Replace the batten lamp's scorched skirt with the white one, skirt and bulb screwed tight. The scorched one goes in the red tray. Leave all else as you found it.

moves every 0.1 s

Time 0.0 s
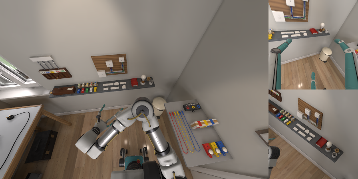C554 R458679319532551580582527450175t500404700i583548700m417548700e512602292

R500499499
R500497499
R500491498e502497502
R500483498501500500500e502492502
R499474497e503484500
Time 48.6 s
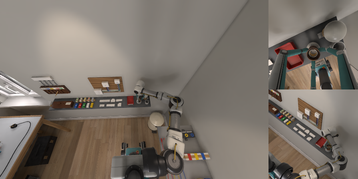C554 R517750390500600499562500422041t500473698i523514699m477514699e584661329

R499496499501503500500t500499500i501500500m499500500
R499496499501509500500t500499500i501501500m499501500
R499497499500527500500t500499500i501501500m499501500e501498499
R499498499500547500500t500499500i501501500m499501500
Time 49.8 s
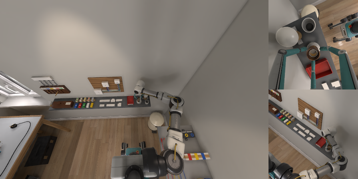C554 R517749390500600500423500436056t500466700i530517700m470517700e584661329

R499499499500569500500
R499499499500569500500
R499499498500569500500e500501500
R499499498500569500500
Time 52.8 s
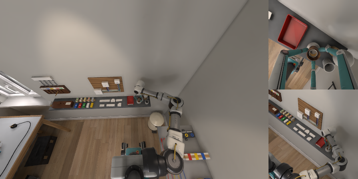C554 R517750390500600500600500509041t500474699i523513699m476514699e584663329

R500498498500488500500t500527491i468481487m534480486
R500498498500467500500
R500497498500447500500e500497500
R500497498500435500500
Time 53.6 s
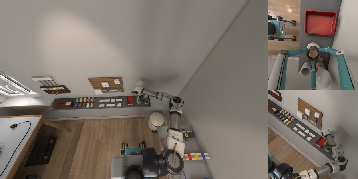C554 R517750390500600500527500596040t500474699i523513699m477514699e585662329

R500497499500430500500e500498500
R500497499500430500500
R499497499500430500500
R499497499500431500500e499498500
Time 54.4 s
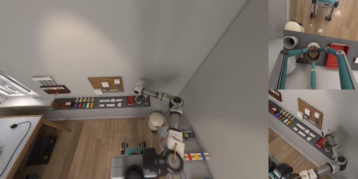C554 R517750390500600499403500522040t500474699i523514699m477514699e584662329

R499497499501430500500
R499497499501430500500e499499501
R498497499500430500500
R498497499500430499500
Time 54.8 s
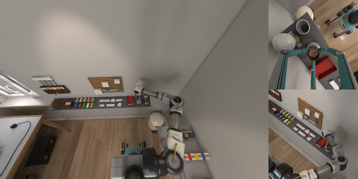C554 R517750390500600500417500445040t500474699i523514699m476514699e584661329

R498497499500430500500e499498500
R498497499500430500500
R499497498500430500500
R498497498501430500500e500499500
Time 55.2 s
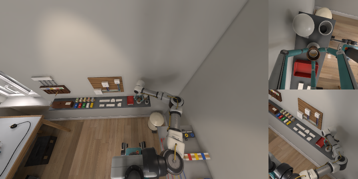C554 R517750390500600499483499401040t500474699i523513699m476514699e584661329

R499497498501433500500
R499496498500439500500
R499496498500450500500
R499495498500462500500e500497500
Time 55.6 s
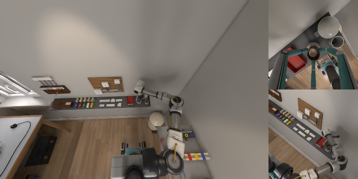C554 R516749390500600500549500413040t500475699i523513699m477514699e584661329

R499496498500476500500t500525492i468481487m532478486
R499498499500487500500
R499499499
hold
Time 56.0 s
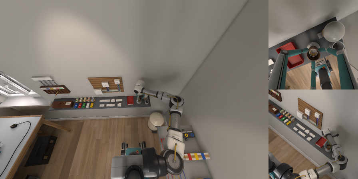C554 R517749390500600500562500422040t500474699i523513699m476514699e584660329

hold
hold
R499491498500503500500
R499482498500507500500
R498472498500510500500
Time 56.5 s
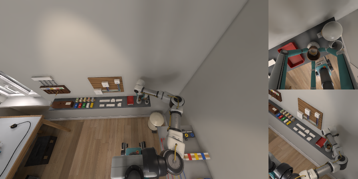C554 R517746390500600500559500419040t500474699i523513699m476514699e584659329

R494469498500513499500
R482474499500516500500
R470482500500519500500
R459492500500520500500e467497511
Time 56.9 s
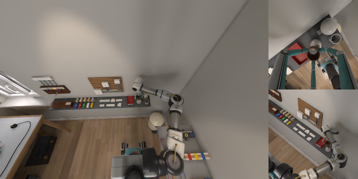C554 R510738390500600500542500409040t500474699i523514699m476514699e581655330

R453498500500520499500e461498511
R450501500500520499500
R451504500500520500500
R458515500501518500500
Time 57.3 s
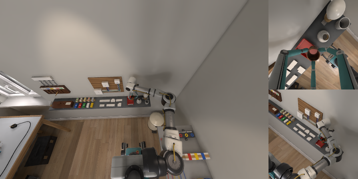C554 R497738391500600499523499403040t500474699i523514699m476514699e568655334

R468525499501514500500
R481523499
hold
R497503499
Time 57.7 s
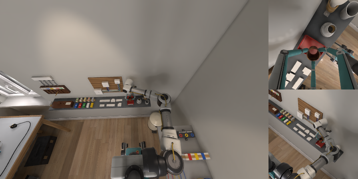C554 R489745391500600500511500401040t500474699i523514699m476514699e561659335

hold
hold
hold
R499508499
R499516499500501500500i469480487m533478486
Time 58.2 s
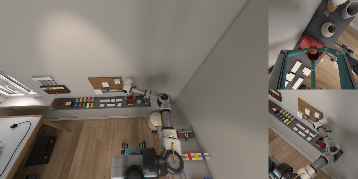C554 R489746391500600500511500401040t500474699i523514699m476514699e561660335

R500521498e497510500
R500519499
R500516498
R499513498
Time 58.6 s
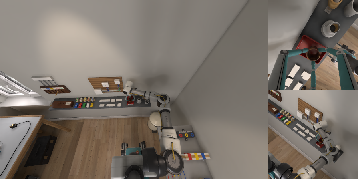C554 R489753391500600500510500400040t500474699i523513699m476514699e560663335

R499508499
hold
hold
Rt500519495i476485491m525483491
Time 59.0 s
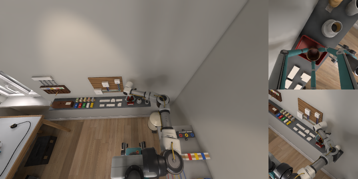C554 R489755391500600500510500400041t500474699i523514699m476514699e560664335

R499499499t500506499i492495498m509494498
Rt500499500i501500500m499500500
Rt500499500i501501500m499501500
Rt500499500i501501500m499501500
Rt500498500i501501500m499501500
Rt500494500i505502500m496502500
Rt500491500i508504500m492504500
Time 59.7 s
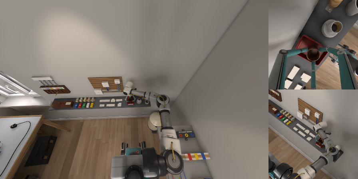C554 R489755391500600500510500400049t500469699i527516699m473516700e560664335

Rm494503500
Rt500496500
hold
R499498499
hold
R499497499
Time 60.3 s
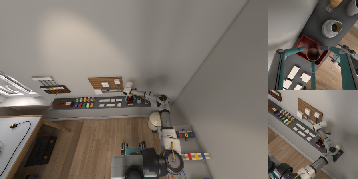C554 R489755391500600500510500400063t500462699i533519699m467519700e560664335

R499496499
R499490499
R500482499
R503472498500501500500
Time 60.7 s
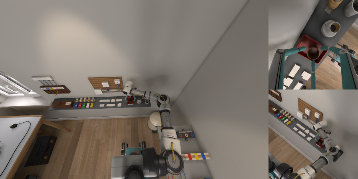C554 R489753391500600500510500400063t500462699i533519699m467519700e560663335

R508467496500503500500
R522472491500509500500e526483497
R536480487500515500500
R548490483500519500500
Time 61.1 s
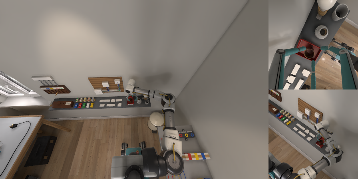C554 R495744389500600500501500400063t500462699i533519699m467519700e569658334

R553495482500521500500
R554498481499522500500
R554499481499522500500e551497481
R554499482499522500500e549496479
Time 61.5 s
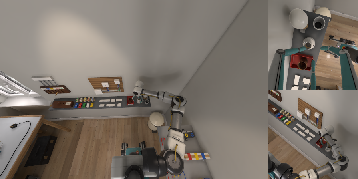C554 R513743383500600500476500403063t500462699i533519699m467519700e586657328

R554500485500521500500e546498478
R553502494500518499500e539499479
R551503504500515499500
R545504512499510499500
